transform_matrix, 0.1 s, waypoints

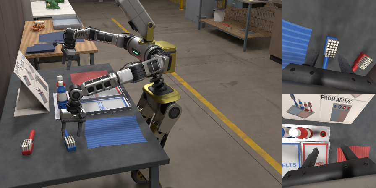R 482 -243 1044, 21 -16 -96, 11 -98 19, 72. L 614 371 913, 19 0 -98, 98 -4 19, 60. Base. Camera 862 1665 1680, -39 -83 -40, -90 43 0
right matrix: 0.971 0.107 0.213 0.482 0.143 -0.977 -0.161 -0.243 0.191 0.187 -0.964 1.044; gripper: 0.072
left matrix: 0.037 0.982 0.187 0.614 0.999 -0.037 -0.002 0.371 0.005 0.187 -0.982 0.913; gripper: 0.060
base: 0.000 0.000 0.000

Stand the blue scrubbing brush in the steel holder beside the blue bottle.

right matrix: 0.971 0.107 0.213 0.482 0.142 -0.977 -0.161 -0.243 0.191 0.187 -0.964 1.044
left matrix: 0.046 0.980 0.191 0.621 0.999 -0.047 0.000 0.371 0.009 0.191 -0.982 0.880
